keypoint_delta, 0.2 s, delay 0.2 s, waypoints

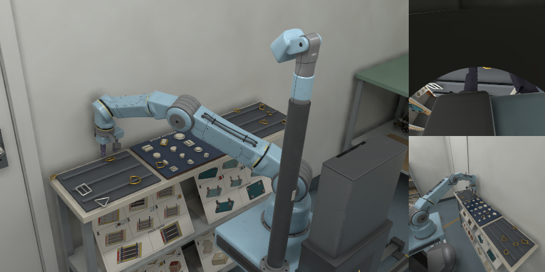R -349 957 1473, -11 99 0, 64 7 77, 45. Base. Camera 1847, 2 51 86, 100 -3 0

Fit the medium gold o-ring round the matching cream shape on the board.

R499502499500500499500500500
